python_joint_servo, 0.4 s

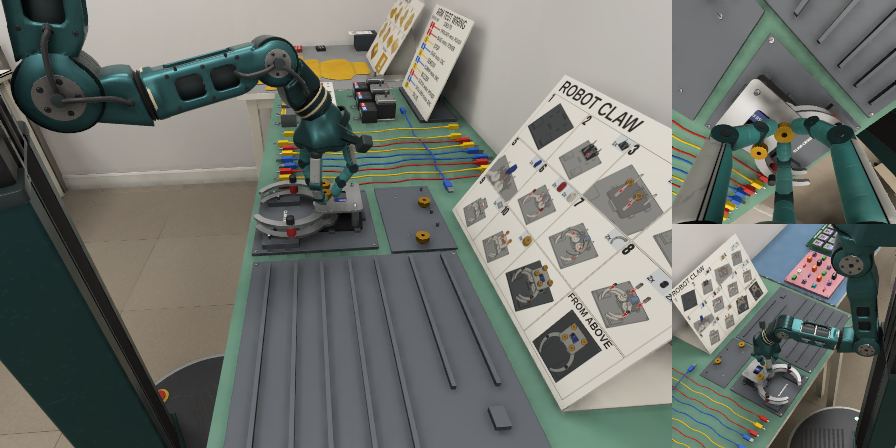R joints 9 -20 118 -6 -59 -171, 328 -49 77, 0 0 -100, -96 29 0, 19, tips 0 -18 151, 16 9 152, -15 9 152. Torso joints 811. Base. Camera 17 -581 446, 43 69 -58, 84 -54 -2
arm.servo_j([0.158, -0.341, 2.052, -0.104, -1.022, -2.983])
arm.gripper.move(0.019)
arm.move_thumb(0.000, -0.018, 0.151)
arm.move_index(0.016, 0.009, 0.152)
arm.move_middle(-0.015, 0.009, 0.152)
torso.move(0.811)
base.move(0.000, 0.000, 0.000)

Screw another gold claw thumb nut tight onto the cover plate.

arm.servo_j([0.151, -0.344, 2.051, -0.110, -1.017, -2.971])
arm.gripper.move(0.004)
arm.move_thumb(0.000, -0.009, 0.147)
arm.move_index(0.003, 0.002, 0.145)
arm.move_middle(-0.003, 0.002, 0.145)
